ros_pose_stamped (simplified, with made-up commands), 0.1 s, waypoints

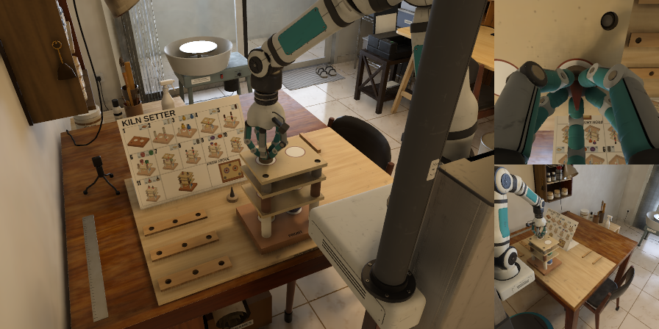R 433 193 281, -2 2 -100, 80 60 0, 20, tips 0 -18 146, 16 -5 146, 10 14 146, -11 14 145, -17 -5 145. Base. Camera -383 560 860, 77 -29 -57, -38 -93 -4
pose: {position: {x: 0.4334, y: 0.1932, z: 0.2812}, orientation: {x: -0.447, y: -0.895, z: -0.004, w: 0.012}}
gripper: {position: 0.0199}
thumb: {thumb_x: 0.0000, thumb_y: -0.0180, thumb_z: 0.1459}
index: {index_x: 0.0162, index_y: -0.0053, index_z: 0.1459}
middle: {middle_x: 0.0104, middle_y: 0.0145, middle_z: 0.1457}
ring: {ring_x: -0.0110, ring_y: 0.0143, ring_z: 0.1454}
little: {little_x: -0.0169, little_y: -0.0054, little_z: 0.1453}
base: {forward: 0.0000, left: 0.0000, turn_left: 0.000}

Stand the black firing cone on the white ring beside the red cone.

pose: {position: {x: 0.4332, y: 0.1931, z: 0.2816}, orientation: {x: -0.447, y: -0.895, z: -0.004, w: 0.012}}
gripper: {position: 0.0255}
thumb: {thumb_x: 0.0000, thumb_y: -0.0210, thumb_z: 0.1459}
index: {index_x: 0.0196, index_y: -0.0067, index_z: 0.1470}
middle: {middle_x: 0.0121, middle_y: 0.0175, middle_z: 0.1459}
ring: {ring_x: -0.0119, ring_y: 0.0165, ring_z: 0.1466}
little: {little_x: -0.0203, little_y: -0.0063, little_z: 0.1458}
base: {forward: 0.0004, left: -0.0003, turn_left: 0.000}
